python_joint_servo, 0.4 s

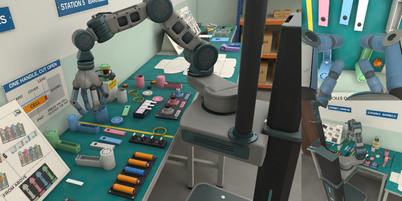R joints 36 -86 34 78 -10 63 -9, 480 283 148, 0 11 -99, 40 91 10, 45, tips 0 -32 157, 32 0 158, 0 32 158, -32 0 157. Torso joints 573. Base. Camera -200 849 592, 51 -73 -45, -84 -54 -8
arm.servo_j([0.635, -1.494, 0.589, 1.367, -0.166, 1.095, -0.150])
arm.gripper.move(0.045)
arm.move_thumb(0.000, -0.032, 0.157)
arm.move_index(0.032, 0.000, 0.158)
arm.move_middle(0.000, 0.032, 0.158)
arm.move_ring(-0.032, 0.000, 0.157)
torso.move(0.573)
base.move(0.000, 0.000, 0.000)

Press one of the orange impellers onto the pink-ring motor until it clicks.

arm.servo_j([0.359, -1.223, 0.835, 1.044, -0.228, 1.125, -0.135])
